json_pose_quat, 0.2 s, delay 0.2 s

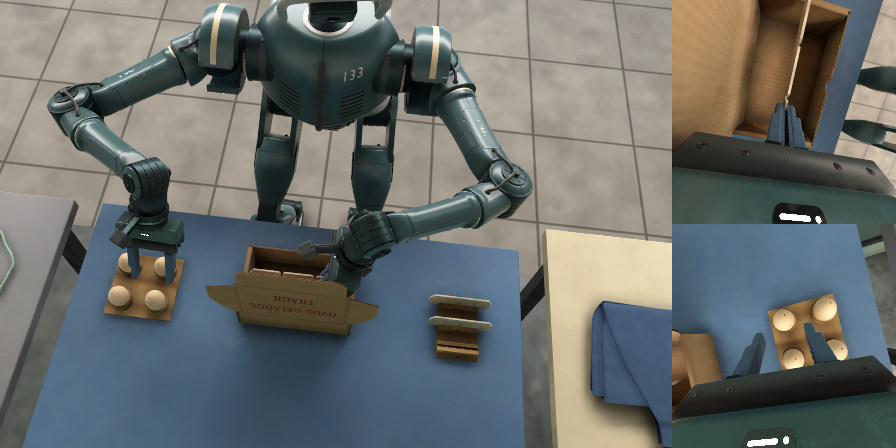R 525 -270 89, 49 -2 -87, -4 -100 0, 55. L 499 57 106, -1 -34 -94, -100 0 1, 2. Base. Camera 959 85 1189, -47 -2 -88, -11 99 4
{"right": {"position": [0.525, -0.270, 0.089], "rotation": [0.007, 0.968, -0.021, 0.251], "gripper": 0.055}, "left": {"position": [0.499, 0.057, 0.106], "rotation": [0.123, 0.697, -0.696, 0.118], "gripper": 0.002}, "base": [0.000, 0.000, 0.000]}

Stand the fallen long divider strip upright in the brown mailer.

{"left": {"position": [0.501, 0.056, 0.060], "rotation": [0.122, 0.697, -0.697, 0.118], "gripper": 0.004}}
